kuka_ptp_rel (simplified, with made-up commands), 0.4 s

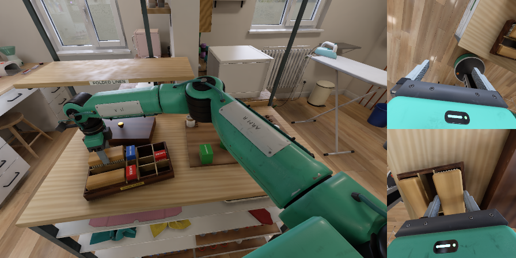R joints 96 -3 -101 63 -80 83 -21, 645 116 77, 0 -1 -100, 100 -7 0, 58. L joints 139 68 -123 103 109 -98 32, 513 439 267, 0 0 -100, 0 -100 0, 110. Torso joints 619. Base. Head -23 39. Camera 135 -30 541, 71 -30 -63, -38 -92 0

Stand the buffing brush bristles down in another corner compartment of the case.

R: PTP_REL {A1 -0.74, A2 -0.16, A3 -0.38, A4 -0.19, A5 -0.47, A6 -0.63, A7 0.01}
R: GRIP(49.6)
